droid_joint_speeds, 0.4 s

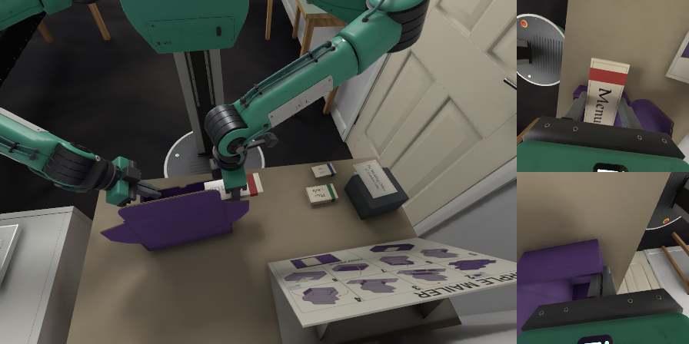R joints 84 55 -112 110 106 -39 -52, 504 -168 54, -2 58 -81, -100 -4 0, 3. L joints 97 20 -112 97 94 -70 -14, 564 37 116, -1 1 -100, 100 2 -1, 58. Torso joints 655. Base. Camera 887 5 670, -53 16 -83, 22 98 4

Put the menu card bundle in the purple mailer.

[0.00, 0.00, 0.00, 0.00, 0.00, 0.00, 0.00, 1.00, -0.09, -0.54, 0.06, -0.43, 0.08, -0.02, 0.12, 0.51, 0.000, 0.000, 0.000, 0.000]
